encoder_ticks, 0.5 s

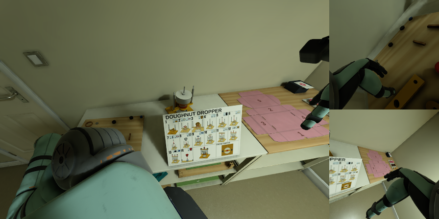R joints 137 46 -92 107 -110 92 -118, 404 10 483, 0 0 -100, 100 0 0, 81, tips 13 -10 103, 18 89 104, 3 90 105. L joints -50 10 70 97 87 -66 -9, -117 646 77, 1 1 -100, -57 -82 -2, 39, tips 12 -13 105, 18 -65 105, 4 -65 105. Torso joints 321. Base. Head 52 41. Camera 69 68 656, 42 59 -69, 79 -61 -4
3605,2567,1006,3264,798,3091,709,81,13,-10,103,18,89,104,3,90,105,1477,2158,2847,3157,3035,1294,1951,39,12,-13,105,18,-65,105,4,-65,105,321,0,0,2048,2641,2520

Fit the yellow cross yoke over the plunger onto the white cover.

3605,2566,1006,3264,798,3092,708,81,13,-10,103,18,89,104,3,90,105,1481,2127,2864,3083,3048,1334,1871,40,12,-13,105,18,-65,105,4,-65,105,320,0,0,2048,2641,2519
